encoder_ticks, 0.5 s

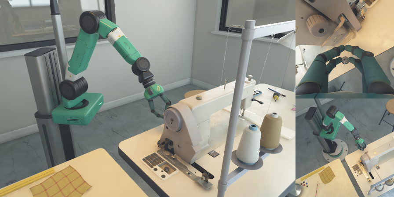R joints 12 21 116 -56 15 -145, 579 -167 87, 49 -33 -81, -87 -16 -46, 0, tips 18 -6 146, 18 7 146, -18 17 147, -18 -15 146. Torso joints 608. Camera 642 -1097 601, -14 90 -42, 99 15 -1
2185,2284,3372,1408,2222,398,0,18,-6,146,18,7,146,-18,17,147,-18,-15,146,608

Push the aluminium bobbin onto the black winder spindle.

2418,2241,3511,1500,1921,270,0,18,-3,145,18,3,144,-18,12,145,-18,-10,146,608
